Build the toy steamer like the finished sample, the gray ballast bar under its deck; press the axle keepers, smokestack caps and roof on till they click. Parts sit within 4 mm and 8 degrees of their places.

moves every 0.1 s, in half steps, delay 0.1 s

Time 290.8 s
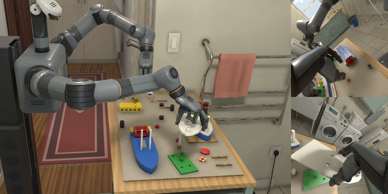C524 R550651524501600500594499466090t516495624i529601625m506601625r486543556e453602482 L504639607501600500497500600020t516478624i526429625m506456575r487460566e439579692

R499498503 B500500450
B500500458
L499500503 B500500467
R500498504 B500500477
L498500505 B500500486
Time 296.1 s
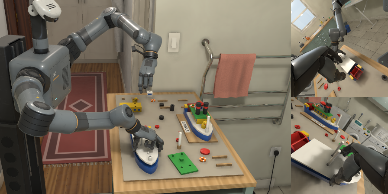C524 R510688535501599513599497514090t516495624i529602625m506601625r486543556e422616464 L506639585501600499516501599020t516478624i526429625m506456575r487460566e459580678

Ri500488503m499483500
Ri500488503m499483500
Ri500488503m499483500
R500500500500498500500i500488503m499483500
Ri500488503m499483500
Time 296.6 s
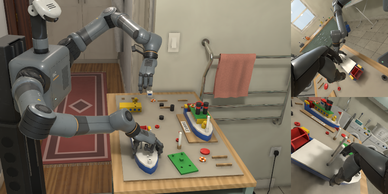C524 R510691535501599513599497514090t516495624i529602625m506601625r486543556e422618464 L506639585501600499516501599020t516478624i526429625m506456575r487460566e459580678

Ri500488503m499483500
Rt501516502i500494502m499492501 L512500512500496500500
Rt500499500i500501500m500499500 L533500531500490500500
Rm500501500 L554500551501486502500e497506513
Rt500499500i500502499m500502500 L571500567501480502500e497506513
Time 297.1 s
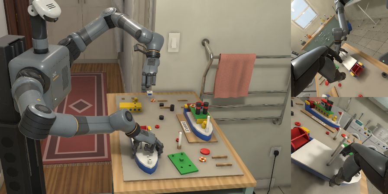C524 R510691535501599513599497515093t516493623i529602625m506602625r486543556e422618464 L511639589501600500511500599020t516478624i526429625m506456575r487460566e458581679

Rt500499500i500502499m500502500 L579500573498478501500e498510510
Rt500499500m500503500 L577502574498478501500e503512505
R500490500t500499500i500503499 L570500565501480502500
R500474500i500504499 L557500552503484501500
R500450504t500499500r500500501 L537500533500488500500
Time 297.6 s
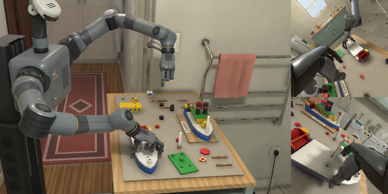C524 R510690535501599513599497515096t516491623i529602625m506605625r486543556e422617464 L531639608499600499491501600020t516478624i526429625m506456575r487460566e459583681

R495422513t501498499r500499505 L516498514
R490414534498492501500t501506501i499494501m500495500r500497510 L502498504
R484428562498476501500t501513501i499487501m500489500
R481456583497466499500i499486501m500489500
R478486596496464500500i500496500m500490500e548494525
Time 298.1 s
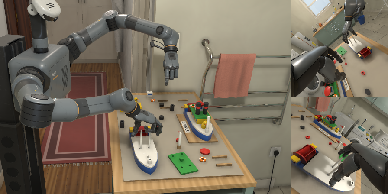C524 R507671545500599512596497527083t517497623i528595625m506598625r487540566e423609465 L534639611499600499487501599020t516478624i526429625m506456575r487460566e460584681

R476502601496462500500t500504500i500497500m500495500e555500531
R475510602497462499500t500504499i500500499m500500499e560510540
R473510603499462498500t500512498i500495500m500497499r500500498
R475510602499464498500t500497499i500499500m500499500r500500501
R476512599497464499500t500496499r500500501
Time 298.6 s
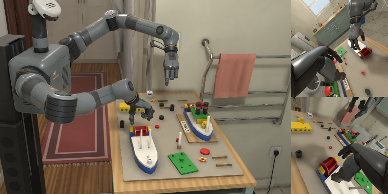C524 R501672571497600508582498557066t517508624i528590625m506591624r487540566e439610474 L535639611499600499487501599020t516478624i526429625m506456575r487460566e460584681

R475510602497462499500
R475510602499462498500t500498500e554504569
R475510602499464498500e551502571 Le499500498
R474508600498464496500e547502577
R474508600500464496500e542500580
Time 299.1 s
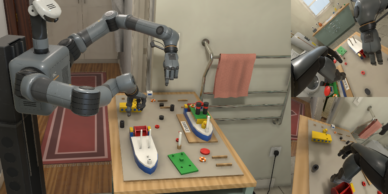C524 R494675602496600504555499584070t517504623i527589625m506591625r487540567e455613492 L535639611499600499487501599020t516478624i526429625m506456575r487460566e460585681

R474512600500464496500e536506582
R474512600499464498500
R475510602499462498500
R475510602500462496500
R475512597500464496500
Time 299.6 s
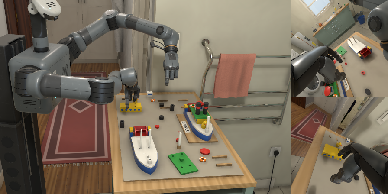C524 R487678630497600501521500598070t517504624i527589625m506591625r487540567e465614516 L535639611499600499487501599020t516478624i526429625m506456575r487460566e460583681

R474520596500464496500
R479530580501468497500
R486538554501476497500
R493532526501486497500
R496514506
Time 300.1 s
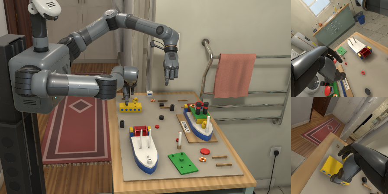C524 R482686651500600500492500600070t517504624i527589625m506591625r487540567e466621541 L534639611499600499487501599020t516478624i526429625m506456575r487460566e460583681

R499502498
hold
R500500500
R500508500500498500500
R497524499
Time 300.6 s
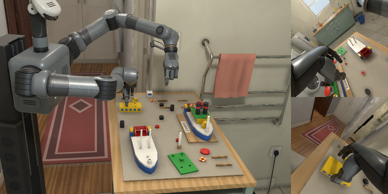C524 R482687651500600501491499600070t517504624i527589625m506591625r487540567e465622542 L534639611499600499487501599020t516478624i526429625m506456575r487460566e460583681

R495534498
R497534499e498508501
R500524500
hold
hold
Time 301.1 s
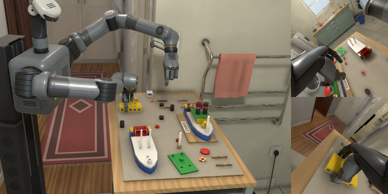C524 R482695651500600501491499600070t517504624i527589625m506591625r487540567e465625543 L534639611499600499487501599020t516478624i526429625m506456575r487460566e460584681

R499500498t500503500i500498500m500497500
Rt500505500i500496500m500495500
Rt500505500i500496500m500495500
R500500500t500505500i500495500m500495500
Rt500505500i500495500m500495500
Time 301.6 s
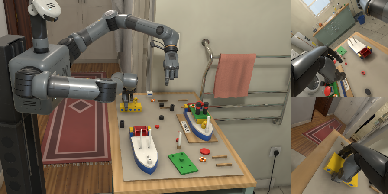C524 R482695651500600501491499600061t517508624i527586625m506586625r487540567e465625543 L534639611499600499487501599020t516478624i526429625m506456575r487460566e460584681

Rt500504500i500495500m500495500
Rt500499500i500499500m500495500
Rt500505500i500498500m500498500r500500499
Rt501515499i500494500m500495499r500500497
Rt501524497i499490499m500491498 L500500500
Rt501524496i499489498m500490497r500500497
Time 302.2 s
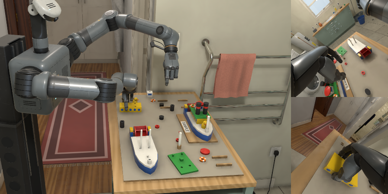C524 R482695651500600501491500600054t517511624i527582625m506581625r487540566e465625543 L534639611499600499487501599020t516478624i526429625m506456575r487460566e460584681

Rt502525496i499487498m500487497r500500497
Rr500500497
Rr500500497
Rr500500497
R500498500
R500486500r500501498
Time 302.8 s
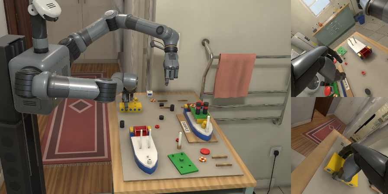C524 R482695651500600501491500600053t516512624i527581624m506581624r487540560e465625543 L535639611499600499487501599020t516478624i526429625m506456575r487460566e460584681

R502472495500502500500
R509466469500514500500
R516464438500528500500r500501499
R518464424500534500500
R519464421500536500500
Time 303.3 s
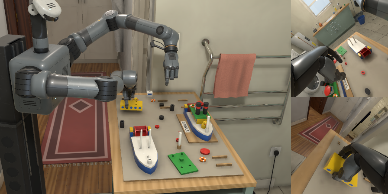C524 R483688645501600500502500600053t516512624i527581624m506581624r487541558e466620534 L535639611499600499487501599020t516478624i526429625m506456575r487460566e460584681

R520464423501536502500
R519466426501536502500e489472425
R519466426498536501500e486476431
R521464425498534501500e482484433
R521464425498534501500e479480435
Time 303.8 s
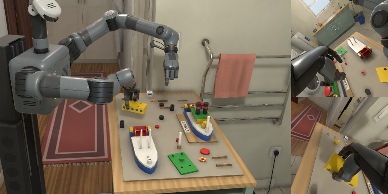C524 R489678623501600501536499593053t516512624i527581624m506581624r487542557e464613512 L535639611499600499487501599020t516478624i526429625m506456575r487460566e460584681

R521464425498536501500
R519464426498536501500
R521464425500534500500
R521466425500534500500
R521464425498536501500
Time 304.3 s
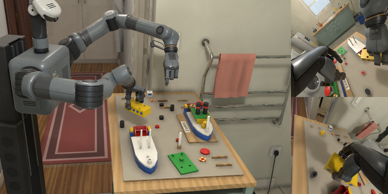C524 R494668602500600501565499576053t516512624i527581624m506581624r487542557e456608495 L535639611499600499487501599020t516478624i526429625m506456575r487460566e460584681

R520464423498536501500e465472457
R521464425498534501500e464472460
R521464425498534501500e463476462
R519464426500536500500e463478465
R521466425500536500500e462480468
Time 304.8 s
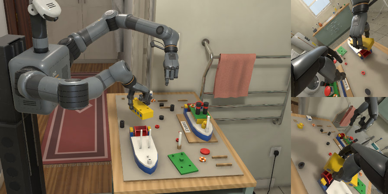C524 R499658581500600500586500550053t516512624i527581624m506581624r487542557e446602482 L535639611499600499487501599020t516478624i526429625m506456575r487460566e460584681

R521470425498534501500e463482471
R520486423498532501500e465488475
R520506428498530501500t504525496r500501499
R514530451498518501500
R506542477
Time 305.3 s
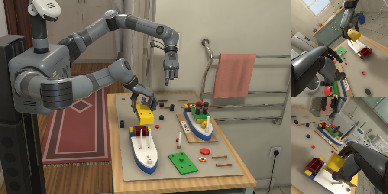C524 R505653560500600500598500520053t517512624i527581624m506581624r487542557e436599474 L534639611499600499487501599020t516478624i526429625m506456575r487460566e460584681

R501530493
R500510500
hold
hold
hold
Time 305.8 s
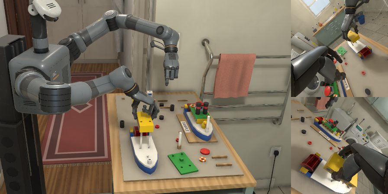C524 R506659556499600500598501518053t518512624i527581624m506581624r486543556e435602473 L535639611499600499487501599020t516478624i526429625m506456575r487460566e460584681

R500504500499498498500
R503508501497496499500
R501510502t501525496
R500510500
R500510500
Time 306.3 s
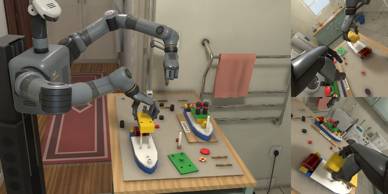C524 R506661557500600499598500520053t518512624i527581624m506581624r486543556e436602473 L535639611499600499487501599020t516478624i526429625m506456575r487460566e460584681

R500510500
hold
hold
hold
R499520498
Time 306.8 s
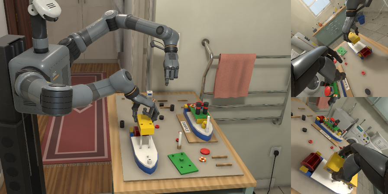C524 R506663557500600499598501519053t517512624i527581624m506581624r486543556e436603473 L535639611499600499487501599020t516478624i526429625m506456575r487460566e460584681

R499542498
R500552500
R500556500
R498558501e508524503
R498554501
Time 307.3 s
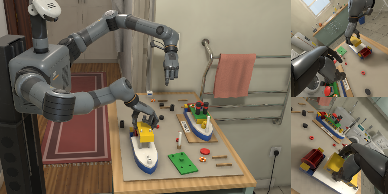C524 R506674556500600499598501519053t517512624i527581624m506581624r486543556e437609473 L535639611499600499487501599020t516478624i526429625m506456575r487460566e460584681

R498546501
R497538499
R500520500500498500500
R500508500
R498500501
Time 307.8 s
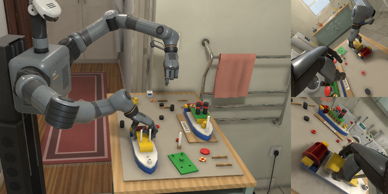C524 R506685556500600499598501520053t517512624i527581624m506581624r486543556e439615474 L535639611499600499487501599020t516478624i526429625m506456575r487460566e460584681

hold
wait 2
Rt501513499i500494500m500494499
Rt499500500i500499500m500499500
Rt500499500i500501500m500501500
Rt500499500i500502500m500502500
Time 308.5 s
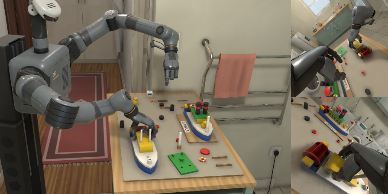C524 R506685557500600499598501520054t517511624i527582625m506581625r486543556e439615474 L535639611499600499487501599020t516478624i526429625m506456575r487460566e460584681

Rt500499500i500502500m500502500
Rt500498500i500503500m500503500
Rt500496500i500504500m500504500r500499504
Rt500497500i500503500r500497506
Rr500498507
Rr500499505
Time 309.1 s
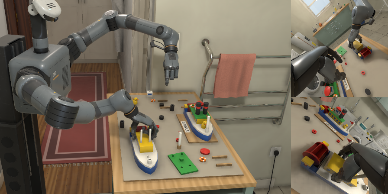C524 R506685557500600498598501520064t517506624i527587625m506587625r487541560e439615474 L534639611499600499487501599020t516478624i526429625m506456575r487460566e460584681

Rr500500504
hold
hold
Rr500500501
R500488500t500501500
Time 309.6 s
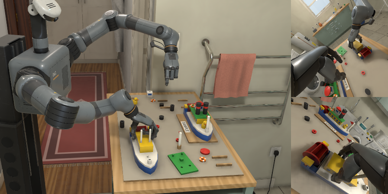C524 R506685557500600498598501520065t517506624i527587625m506587625r487540566e439615474 L535639611499600499487501599020t516478624i526429625m506456575r487460566e460584681

R500466500
R525458501500494500500
R567468505500480500500
R598478505500470500500t500505500i499494500m500494500e529478528
R608480498502468499500t500510500i499488500m500489500
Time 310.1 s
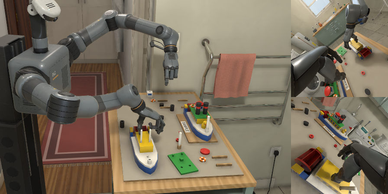C524 R515677557500600498595501530064t517507624i527587625m506587625r487540567e440611476 L534639611499600499487501599020t516478624i526429625m506456575r487460566e460584681

R606480479502466499500t500511500i499488500m500488500
R594478456501466497500t500510500i499488500m500488500
R581482433501468497500t500510500i500495500m500495500
R567492415502468499500i500495500m500495500
R549522420500470500500t500503500m500497500
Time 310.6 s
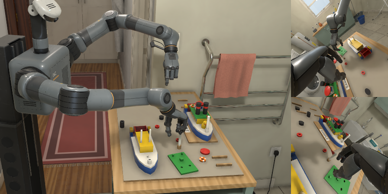C524 R541672546500600500581500558033t517522624i526571625m506571625r487540567e447608483 L534639611499600499487501599020t516478624i526429625m506456575r487460566e460584681

R534560438499476498500t500501500i500498500m500498500
R520578463499484498500t501508498i500495499m500495499r500500498
R507572483t500501500i500499500m500499500r500500501e510538511
R502548495i500501500r500500501e506520508
R500522500r500500501e502508504
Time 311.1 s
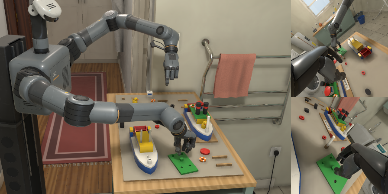C524 R548688534501600500571499570023t517527623i525567624m506567624r487540566e450619485 L535639611499600499487501599020t516478624i526429625m506456575r487460566e460584681

R498504501500500500500t500499500
hold
hold
hold
R498512501
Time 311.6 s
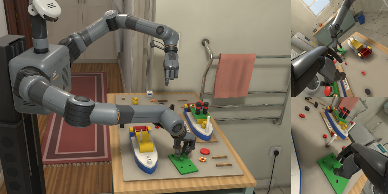C524 R548690534501600500571499570026t517526624i525568624m506568625r487540567e450620486 L535639611499600499487501599020t516478624i526429625m506456575r487460566e460584681

R497526504501500497500
R497530504
R498526501
R500516500
hold
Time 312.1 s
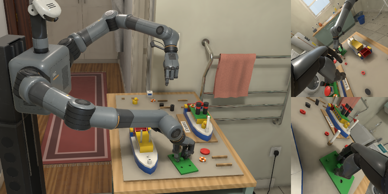C524 R548696534502600501571498570026t517525624i525568624m506568625r487540567e451623486 L535639611499600499487501599020t516478624i526429625m506456575r487460566e460584681

hold
Rt500503500i500498500m500497500
Rt500505500i500496500m500495500
Ri500496500m500495500
Rt500505500i500496500m500495500
Rt500505500i500496500m500495500
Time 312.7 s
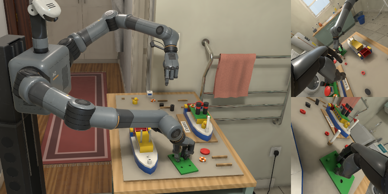C524 R547696534502600500571498570021t517527624i525566624m506564625r487540567e451623486 L534639611499600499487501599020t516478624i526429625m506456575r487460566e460584681

Rt500505500i500496500m500495500
Rt500506500i500495500m500495500
Rt500506500i500495500m500497500
Rt500502499i500495500m500500499
Ri500495500
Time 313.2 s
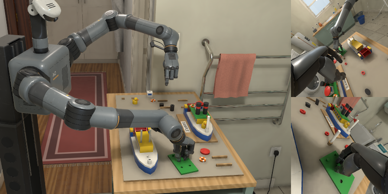C524 R548695534502600500571498570010t516532624i525558625m506558625r487540567e451623486 L534639611499600499487501599020t516478624i526429625m506456575r487460566e460584681

Ri500495500
Rt501507498i500498499m500497499
Rt502517495i500494497m500492497r500500497
Rt503526491i499490495m500489495
Rt503527490i499489495m500488494r500500497
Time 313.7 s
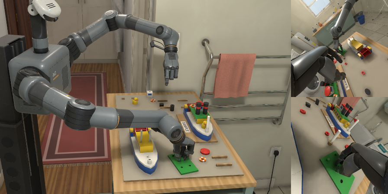C524 R547696534502600500571499570005t516534623i524553624m506558624r487540565e451623486 L534639611499600499487501599020t516478624i526429625m506456575r487460566e460584681

Rm500487494r500500497
Ri499491496r500500497
Rm500486493r500500497
Rr500500497
R500500500
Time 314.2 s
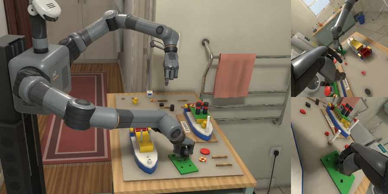C524 R547696534502600500571498570003t516536623i524552623m506558625r487540561e451623486 L534639611499600499487501599020t516478624i526429625m506456575r487460566e460584681

R500488500r500501497
R500470500
R501438502e496464493
R497412504r500501499
R491398504
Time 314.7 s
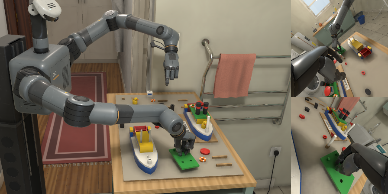C524 R548689534502600501571498570003t516536623i524552623m506558625r487541557e450619485 L535639611499600499487501599020t516478624i526429625m506456575r487460566e460584681

R484398508
R473400513501504502500e477450480
R459408520501508502500e471444478
R439434530500510500500e462450472
R419462538500510500500i499492497r500501500
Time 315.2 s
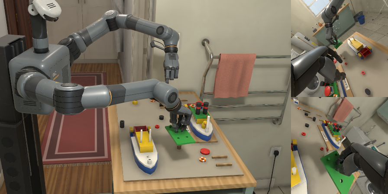C524 R541662537502600501573498568003t516536623i524552623m506558625r487542557e444605480 L535640611499600499487501599020t516478624i526429625m506456575r487460566e460584681

R408486544501510502500
R408504544499510503500
R410510547500508500500
R413512545501508502500
R427512536501508502500e481494489
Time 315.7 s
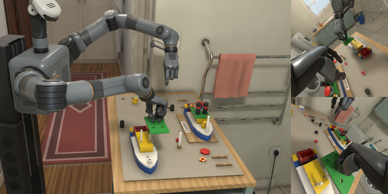C524 R515659551502600500580498560003t516536623i524552624m506558625r486543557e433599472 L535639611499600499488501599020t516478624i526429625m506456575r487460566e460584681

R448510526501506502500
R473506513
Ri499493497m500485492
hold
hold
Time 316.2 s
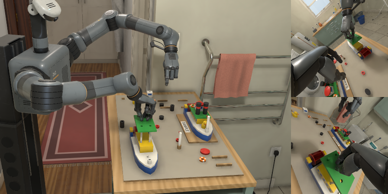C524 R506660555501600500582499557003t516536623i524553624m506558625r486543557e430599470 L535639611499600499487501599020t516478624i526429625m506456575r487460566e460584681

R498500501
R498502501499500498500
R499506498
R499510498497500499500
R499510498
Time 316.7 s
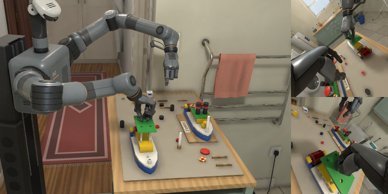C524 R506661555502600500582499557003t516536623i524553624m506558625r486543557e430599470 L534639611499600499487501599020t516478624i526429625m506456575r487460566e460584681

R500508500499498498500
R500508500
R497508499
R499508498
hold
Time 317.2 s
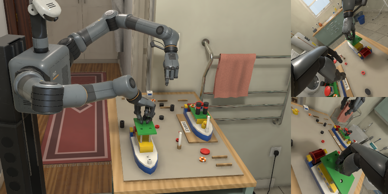C524 R505664555503600499582499558003t516536623i524553624m506558625r486543557e430600470 L535639611499600499487501599020t516478624i526429625m506456575r487460566e460584681

hold
hold
R498518501
R498538501
R500548500
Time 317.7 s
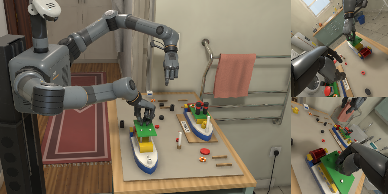C524 R505667555503600499582499558003t516536623i524553624m506558625r486543557e430602470 L534639611499600499487501599020t516478624i526429625m506456575r487460566e460584681

R500548500i500494497m500484491
R498542501
R498532501
R498518501
hold
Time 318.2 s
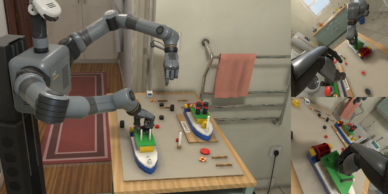C524 R505678555503600499582499558003t516536623i524553623m506558624r486543557e433608470 L535639611499600499487501599020t516478624i526429625m506456575r487460566e460584681

hold
R500500500t501519493i500496499m500488494 L484500526502494499500
Rt500506498i500498499m500496498 L466500553502488499500
Rt500499500i500501500m500501500 L451498576500484500500
Rt500499500 L442498589500480500500
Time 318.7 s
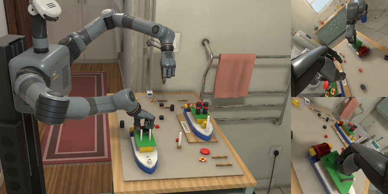C524 R506678555503600499582498558004t516536623i524554624m506559625r486543557e433609470 L530639618500600500482500598020t516478624i526429625m506456575r487460566e455584686

Rt500498500i500502500m500501500 L441500592500480500500
R499498498t500498500i500502500m500502500 L444500586501482502500
R499484498t500495500i501508500m500505499r500499501e499486503 L453500572501484502500
R500470500t501493500i501511501m500507500r500499505e496476502 L464500554501488502500
R500476500t501495500m500504500r500499505 L479500530501494502500
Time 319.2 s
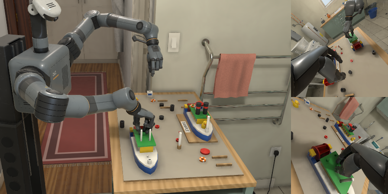C524 R505676555503600499582499558014t516531624i525559624m506564624r486542557e432607470 L516639642500600499464501593020t516478624i526429625m506456575r487460566e432589703

Rr500499505
R504498498r500499505
Rr500499504
R500500500r500499503
hold
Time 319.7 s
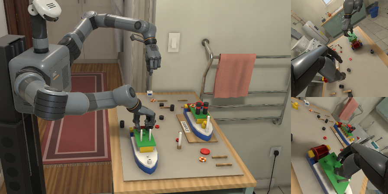C524 R506674555503600499582499558023t517527623i525566625m506567625r487541566e432605470 L514639644499600500463500593020t516478624i526429625m506456575r487460566e428590704

L498498501
L498498501
hold
hold
Rt500499501i500502501m500499500
Rt500491502i501512503m500492494
